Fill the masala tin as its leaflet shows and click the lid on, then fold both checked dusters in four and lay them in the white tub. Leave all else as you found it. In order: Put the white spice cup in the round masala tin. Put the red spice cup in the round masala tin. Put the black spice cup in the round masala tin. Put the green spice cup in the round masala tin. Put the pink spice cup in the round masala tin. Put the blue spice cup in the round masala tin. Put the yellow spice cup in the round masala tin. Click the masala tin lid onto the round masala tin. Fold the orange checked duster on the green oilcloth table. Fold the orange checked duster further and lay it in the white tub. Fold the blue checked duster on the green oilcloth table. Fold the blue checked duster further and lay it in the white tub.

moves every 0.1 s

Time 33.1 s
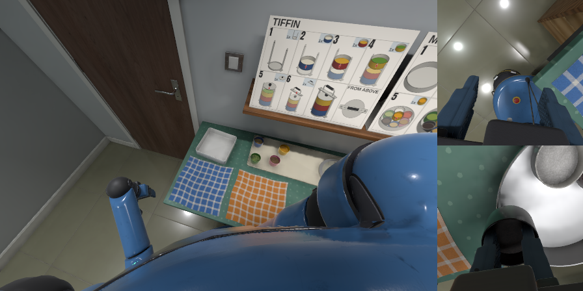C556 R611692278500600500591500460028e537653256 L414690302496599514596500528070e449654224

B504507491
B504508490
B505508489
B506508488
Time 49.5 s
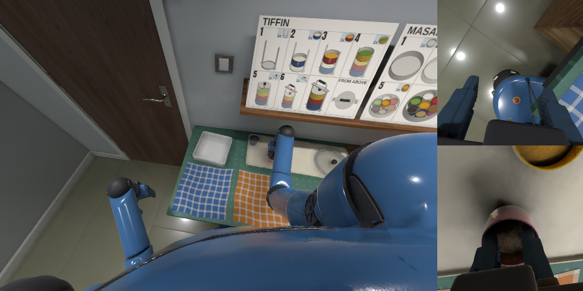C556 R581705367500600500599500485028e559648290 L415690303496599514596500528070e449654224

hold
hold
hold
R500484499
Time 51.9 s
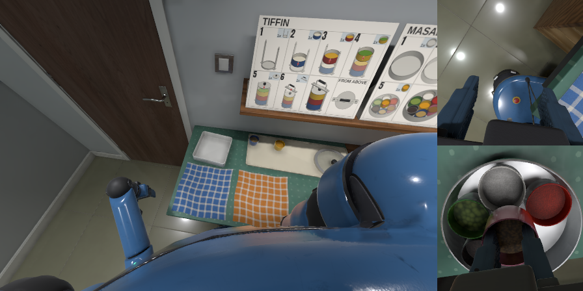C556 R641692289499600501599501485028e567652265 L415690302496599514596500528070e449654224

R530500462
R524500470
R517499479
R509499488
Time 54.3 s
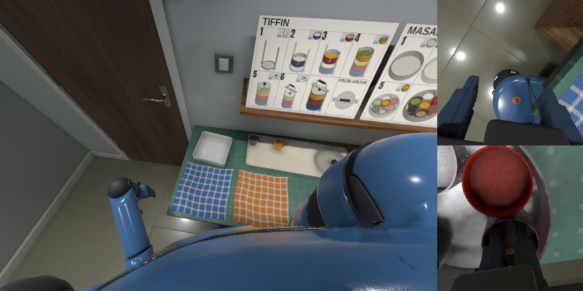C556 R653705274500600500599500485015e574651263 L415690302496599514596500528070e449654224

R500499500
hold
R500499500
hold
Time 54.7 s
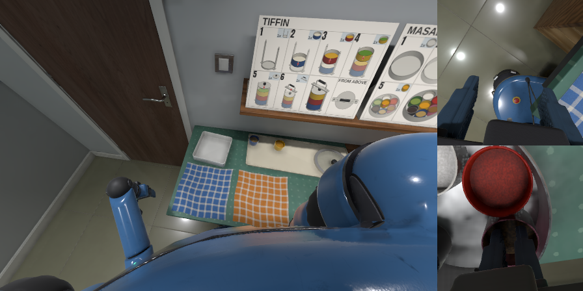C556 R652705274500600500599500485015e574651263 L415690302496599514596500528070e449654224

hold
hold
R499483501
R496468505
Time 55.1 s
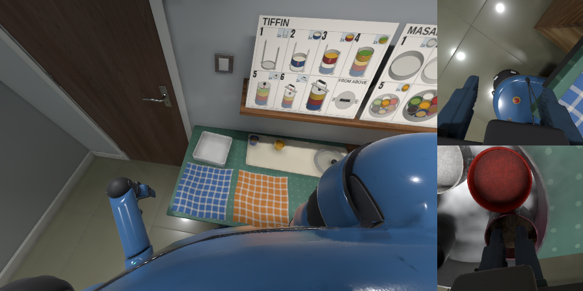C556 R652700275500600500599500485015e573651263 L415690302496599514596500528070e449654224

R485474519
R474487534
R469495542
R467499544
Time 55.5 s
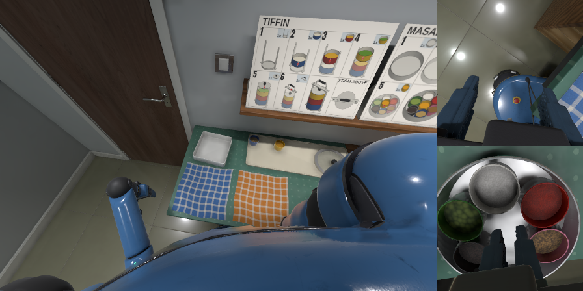C556 R641694290500600500599500485015e568652265 L415690302496599514596500528070e449654224

R467501543
R468501543
R468501543
R467501544
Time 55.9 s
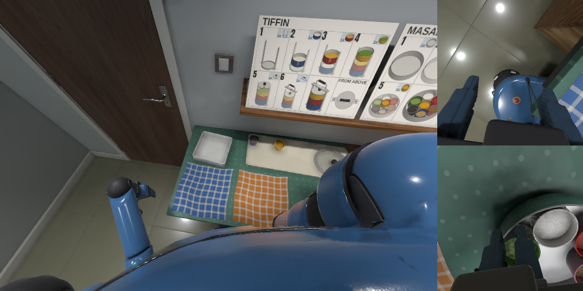C556 R627695309500600499599500485015e561653266 L415690303496599514596500528070e449654224

R467500544
R467500544
R467501544
R468501544
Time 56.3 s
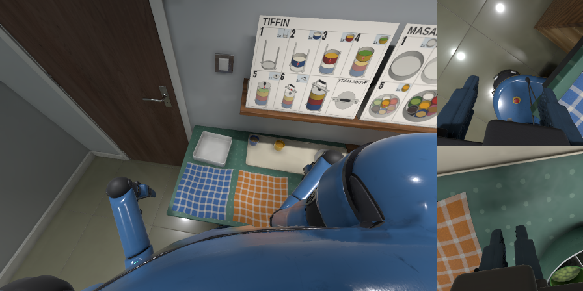C556 R612695328500600499599500485015e560653269 L415690302496599514596500528070e449654224

R468500543
R468500543
R467501544
R467501544
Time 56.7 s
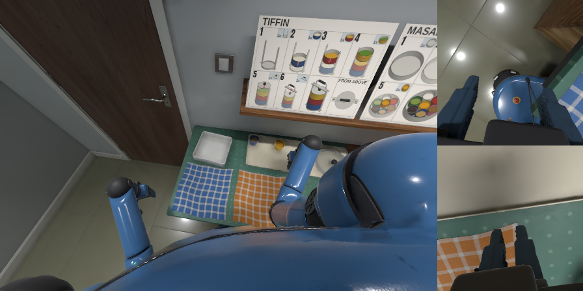C556 R598695346500600499599500485015e560652277 L415690303496599514596500528070e449654224

R468500544
R468500544
R467500544
R468500544
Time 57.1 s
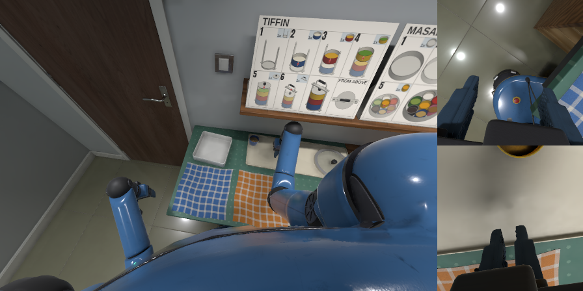C556 R583695365500600499599500485015e560649288 L415690302496599514596500528070e449654224

R468500544
R468500544
R467500543
R467500543
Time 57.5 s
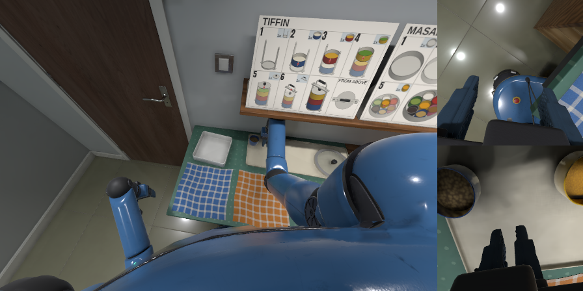C556 R569696384500600499599500485015e558642304 L415690302496599514596500528070e449654224

R468500543
R471499540
R477499532
R483499523
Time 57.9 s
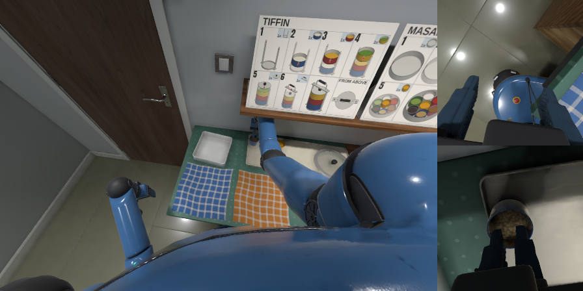C556 R557696400500600499599500485015e554631319 L415690302496599514596500528070e449654224

R491499511
R498499503
hold
hold
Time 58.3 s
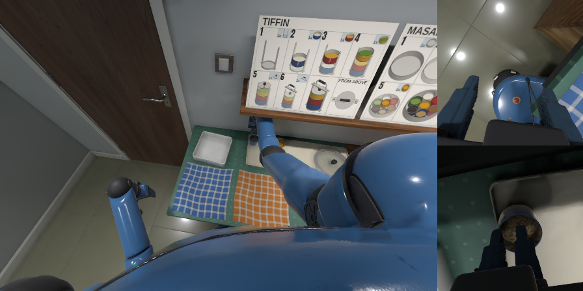C556 R556695402500600500599500485015e553629322 L415690303496599514596500528070e449654224

hold
hold
R500501500
hold
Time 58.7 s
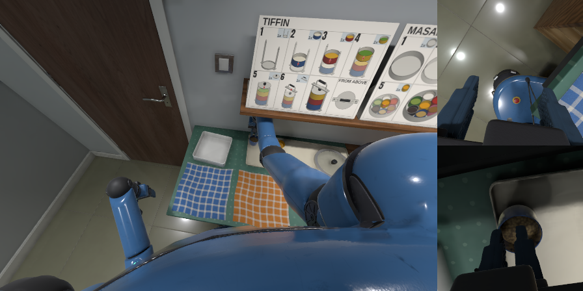C556 R556696402500600500599500485015e553629322 L415690302496599514596500528070e449654224

hold
hold
R504507493
R507515486
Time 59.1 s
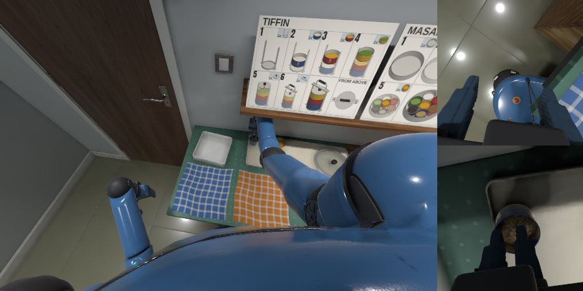C556 R557698399500600500599500485015e553630321 L415690302496599514596500528070e449654224

R505520489
R502520497500500499516
R500513500
hold
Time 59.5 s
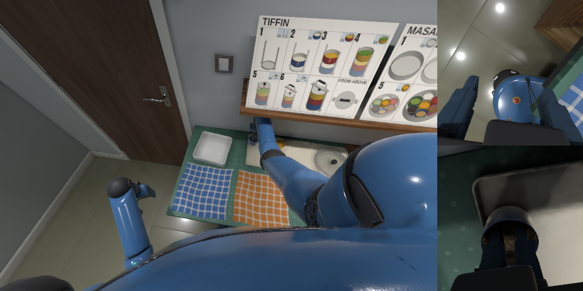C556 R558705398501600500599499485021e553631320 L415690302496599514596500528070e449654224

R500500500
R500500499
hold
hold
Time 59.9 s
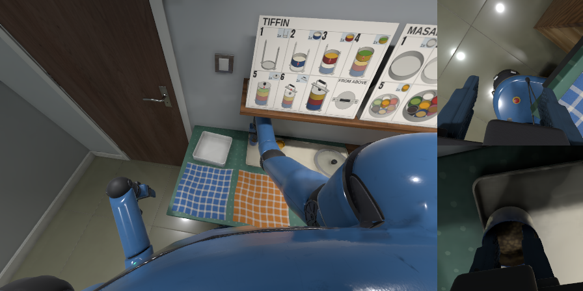C556 R558705398501600500599499485028e553631320 L415690303496599514596500528070e449654224

hold
hold
R500484499
R502468496
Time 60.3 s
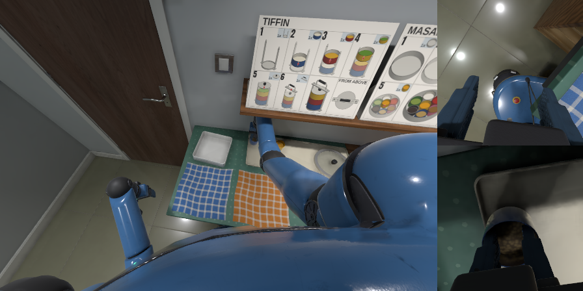C556 R558700397501600500599499485028e553632318 L415690302496599514596500528070e449654224

R510467484
R518475470
R524486461
R527495456
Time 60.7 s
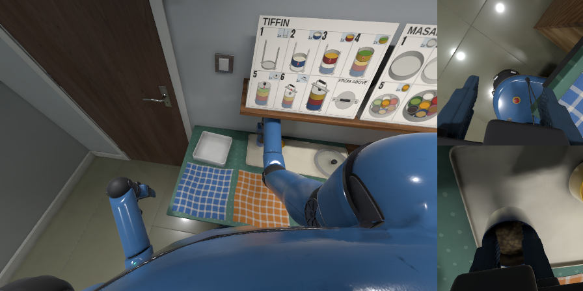C556 R566691384501600500599499485028e556640307 L415690303496599514596500528070e449654224

R528500454
R527500455
R527500455
R527500454
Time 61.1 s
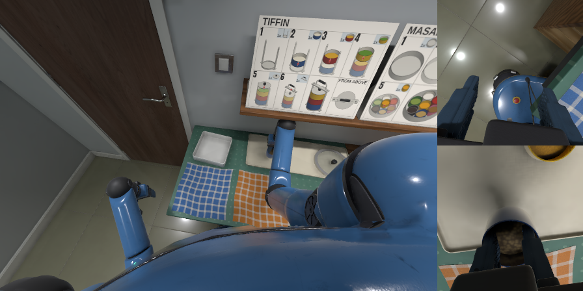C556 R578691365500600500599500485028e558648291 L415690302496599514596500528070e449654224

R527500455
R528500455
R527500455
R527500455
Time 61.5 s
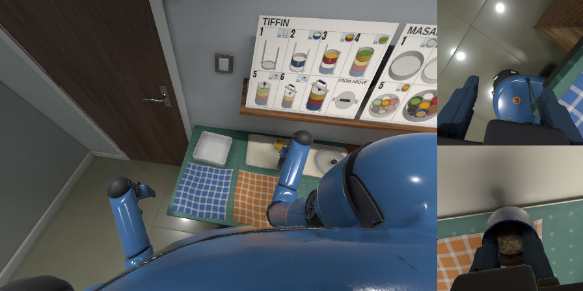C556 R590691345500600500599500485028e557652276 L415690302496599514596500528070e449654224

R527500455
R527500455
R527500455
R527500455
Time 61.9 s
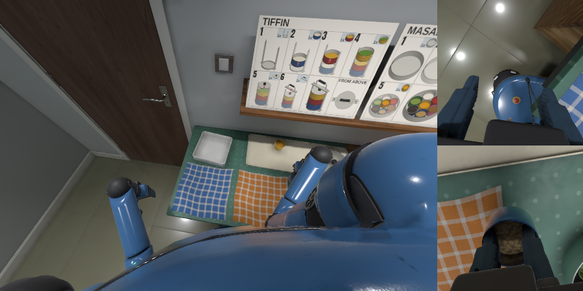C556 R602691325500600500599500485028e555653266 L415690303496599514596500528070e449654224

R527500455
R527500455
R528500455
R528500455
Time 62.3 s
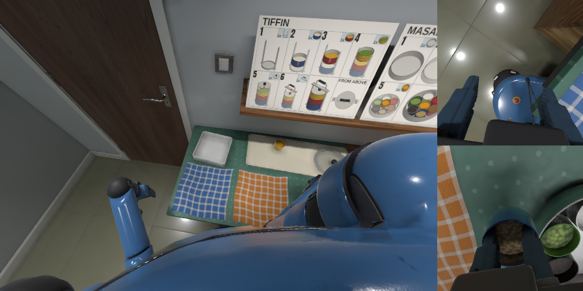C556 R613691308500600500599500485028e552654261 L415690302496599514596500528070e449654224

R528499456
R527499456
R528500455
R528500455
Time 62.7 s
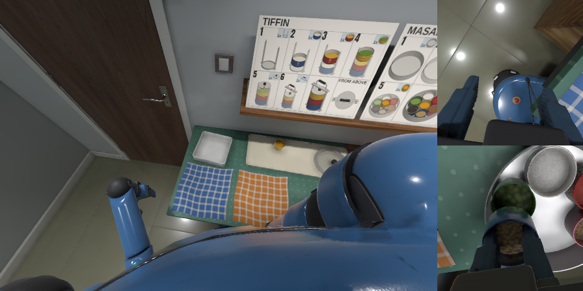C556 R627691286500600501599500485028e553654261 L415690302496599514596500528070e449654224

R527500456
R525500459
R521499467
R515499477
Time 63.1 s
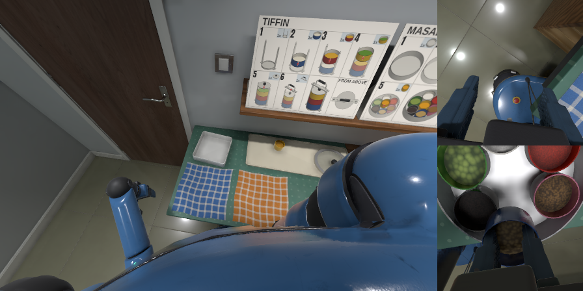C556 R636691270500600500599500485028e559653261 L415690303496599514596500528070e449654224

R508500488
R502500496
hold
R500499500
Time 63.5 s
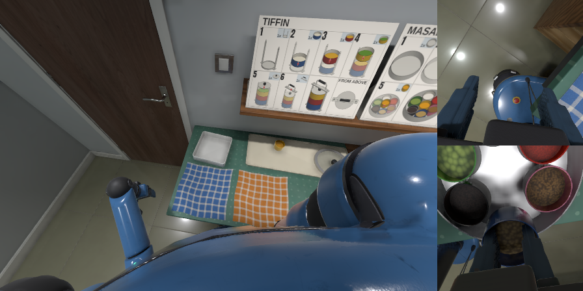C556 R637691268501600500599499485028e560653261 L415690302496599514596500528070e449654224

hold
hold
hold
R501499500
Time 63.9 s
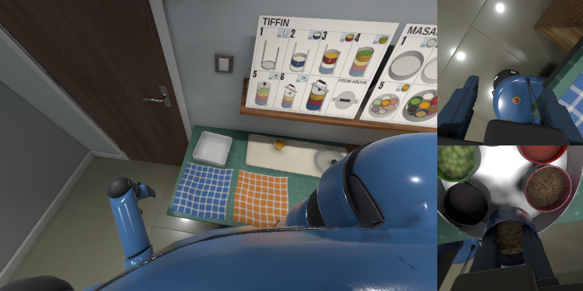C556 R637691268501600500599499485028e560653261 L415690303496599514596500528070e449654224

hold
hold
hold
R500509500500500501500
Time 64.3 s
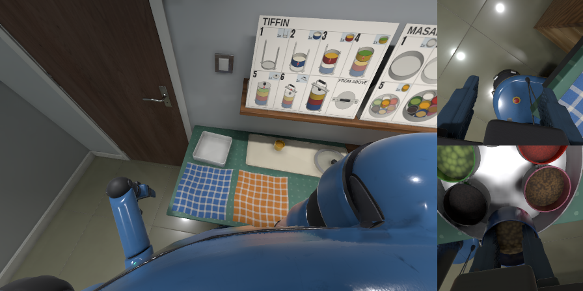C556 R638691268501600500599499485028e561653261 L415690302496599514596500528070e449654224

R500519500
R500523500
R500522500
R500520500
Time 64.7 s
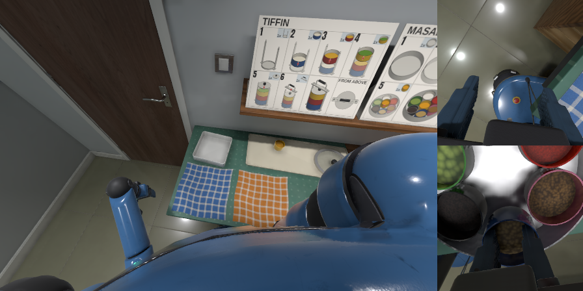C556 R638701268500600500599500485028e559653261 L415690302496599514596500528070e449654224

R499518500
R499511500
hold
hold
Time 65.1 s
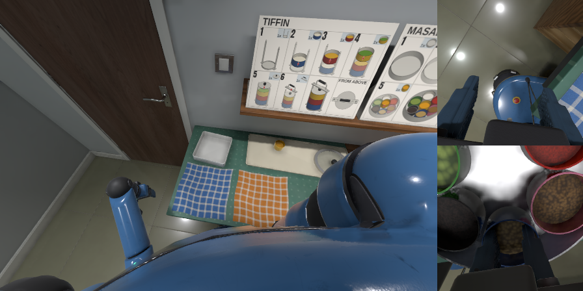C556 R638705269500600500599500485028e559653261 L415690303496599514596500528070e449654224

R500500500500500500490
R500500500500500501490
R500500500500500501490
hold
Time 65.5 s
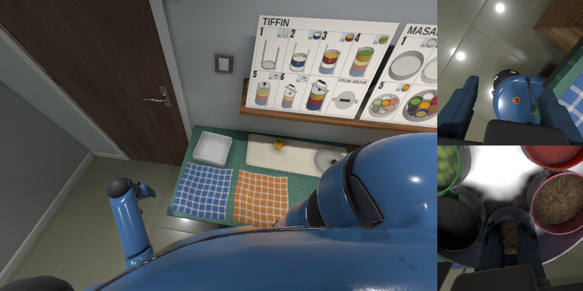C556 R638705269499600500599501485018e559653261 L415690302496599514596500528070e449654224

R500500500501500500497
hold
hold
hold
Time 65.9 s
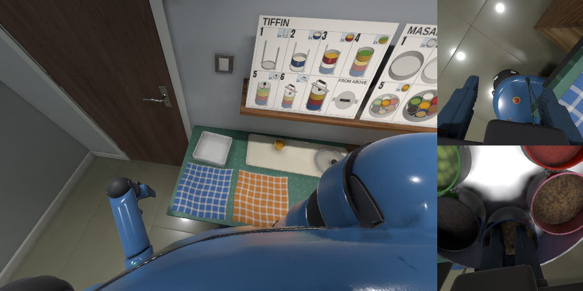C556 R638705269499600501599501485015e559653261 L415690303496599514596500528070e449654224

hold
hold
R500484501
R499470505
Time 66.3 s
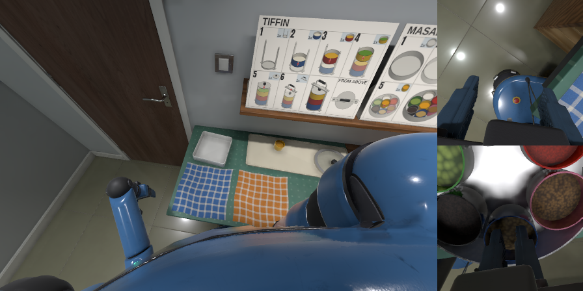C556 R638700269499600501599501485015e559653261 L415690302496599514596500528070e449654224

R494473521
R487486537
R484495546
R483499548500500500500
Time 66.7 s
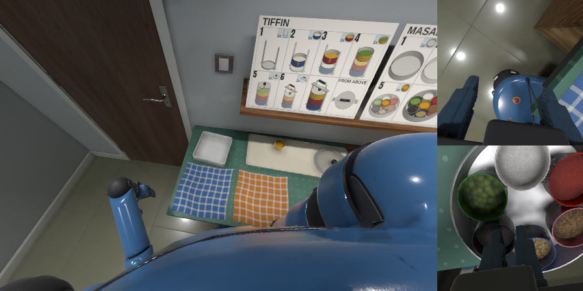C556 R632695285500600500599500485015e558653262 L415690302496599514596500528070e449654224

R484500549
R484500549
R484500549
R484500549
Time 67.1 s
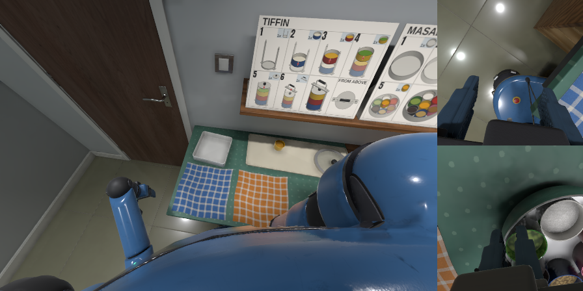C556 R625695307500600500599500485015e558653265 L415690303496599514596500528070e449654224

R483501549
R484500549
R484500549
R484500550
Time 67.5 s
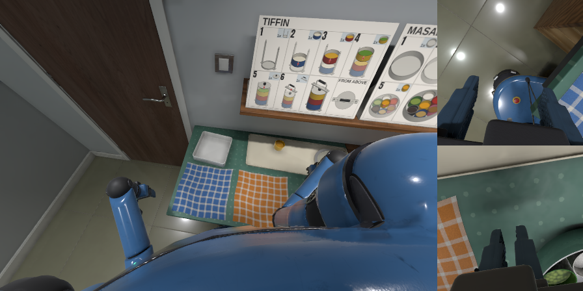C556 R617695328500600500599500485015e562652271 L415690302496599514596500528070e449654224

R483501550
R484500549
R484500549
R484500549
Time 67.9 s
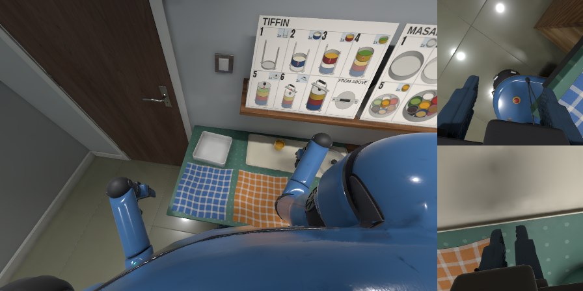C556 R610695350500600500599500485015e566650282 L415690302496599514596500528070e449654224

R484500549
R483500549
R483500549
R484500548
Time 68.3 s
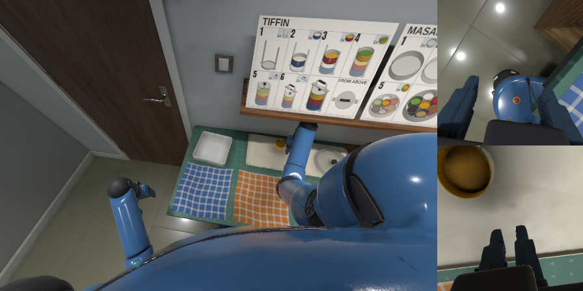C556 R602695371500600500599500485015e568644297 L415690302496599514596500528070e449654224

R485499547
R485499545
R488499536
R492499525
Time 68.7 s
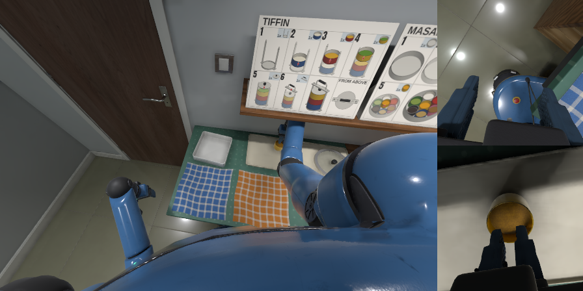C556 R596695388500600500599500485015e569634312 L415690302496599514596500528070e449654224

R496500513
hold
hold
hold
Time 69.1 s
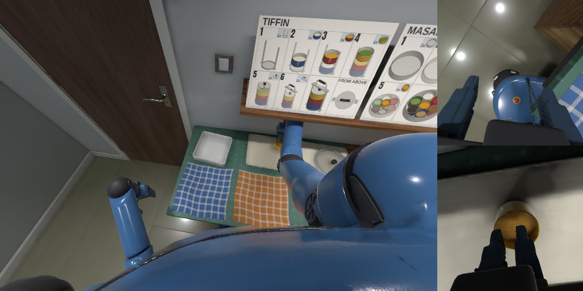C556 R595695391500600500599501485015e569632315 L415690303496599514596500528070e449654224

R503509495
R506518491
R504521493499500500500
R501518498500500499515
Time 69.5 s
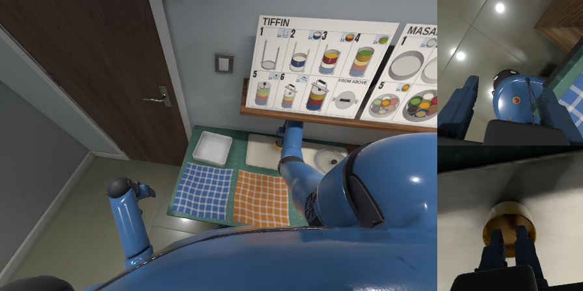C556 R597703388500600500599500485015e570633314 L415690302496599514596500528070e449654224

R500511500
R500505500500500500500
hold
hold
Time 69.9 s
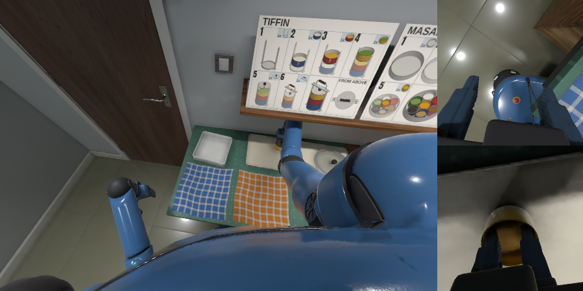C556 R597705388500600500599500485027e570633314 L415690302496599514596500528070e449654224

hold
hold
hold
hold
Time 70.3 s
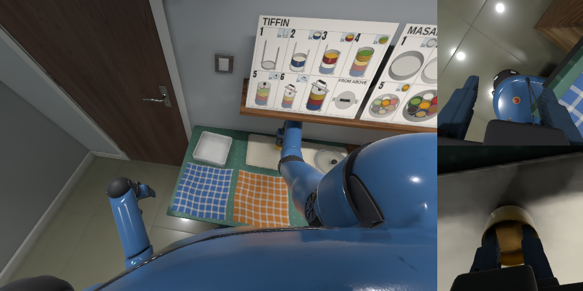C556 R597705388500600500599500485028e570633314 L415690302496599514596500528070e449654224

R500484499
R501469496
R507467484
R512474470
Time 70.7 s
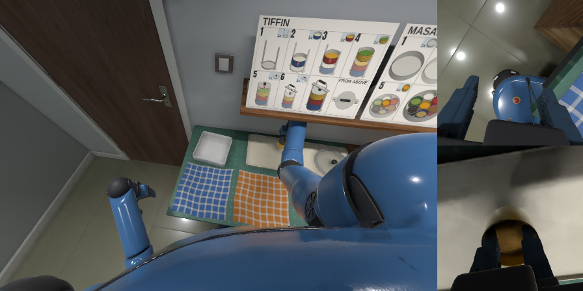C556 R598695385500600500599500485028e570636310 L415690302496599514596500528070e449654224

R516485460
R519494455
R519499453
R519500453
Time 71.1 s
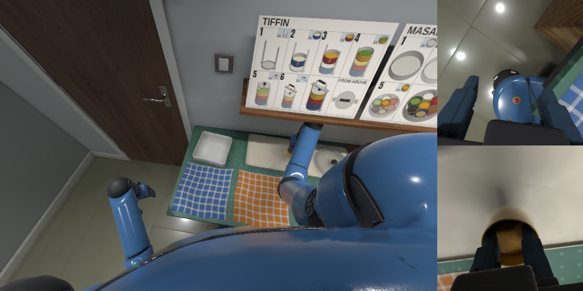C556 R607691364500600500599500485028e569644296 L415690302496599514596500528070e449654224

R519500453
R519500453
R519500452
R519500453
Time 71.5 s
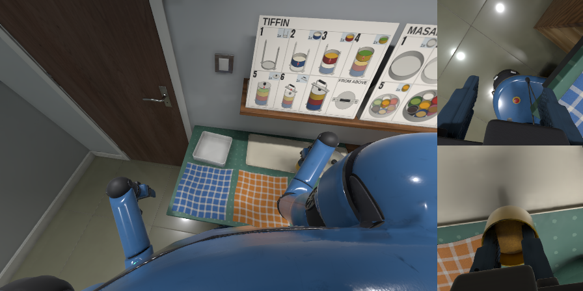C556 R616691343500600500599500485028e568649283 L415690302496599514596500528070e449654224

R519500454
R519500453
R519499453
R519499454
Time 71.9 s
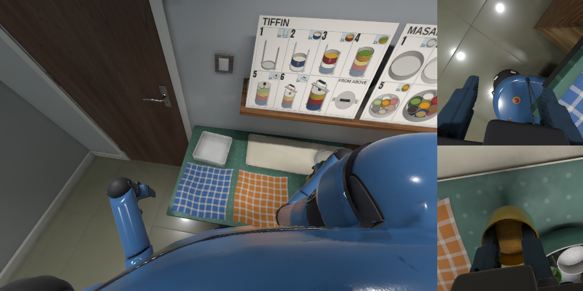C556 R624691323500600501599500485028e565651273 L415690302496599514596500528070e449654224

R519500454
R519500454
R519500453
R519499454
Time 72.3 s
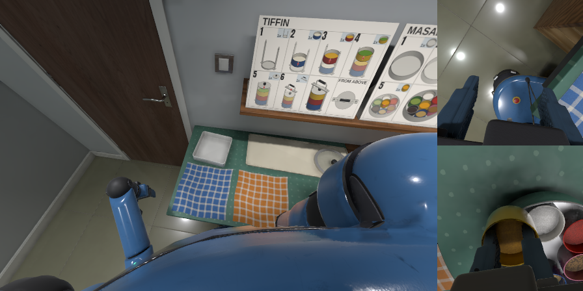C556 R633691302500600501599500485028e564652267 L415690302496599514596500528070e449654224

R518499455
R517500457
R514500466
R510500476
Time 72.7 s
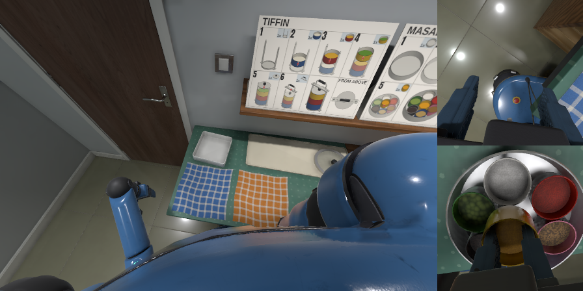C556 R639691286500600500599500485028e565652264 L415690303496599514596500528070e449654224

R505500488
R502499497
R501499500
hold
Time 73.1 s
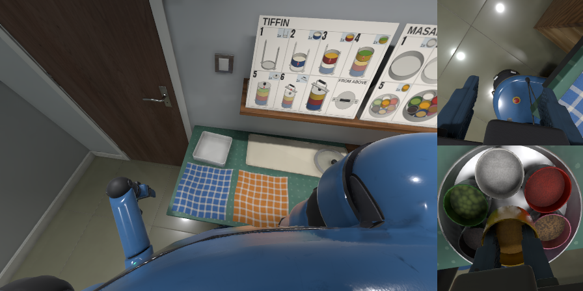C556 R640691284500600500599500485028e566652264 L415690302496599514596500528070e449654224

R500501500
R500509500
R500518501
R500521501
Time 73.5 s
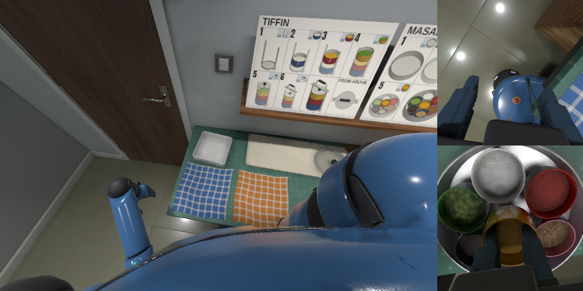C556 R640696284500600500599500485028e565652264 L415690303496599514596500528070e449654224

R500522500
R500521500
R500517500
R500510500
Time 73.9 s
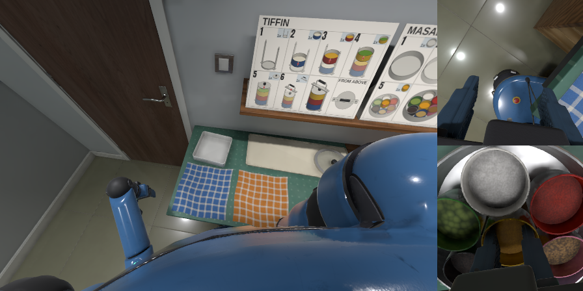C556 R640705284500600500599500485028e564653263 L415690302496599514596500528070e449654224

hold
hold
R500500500500500500490
R500500500500500500490
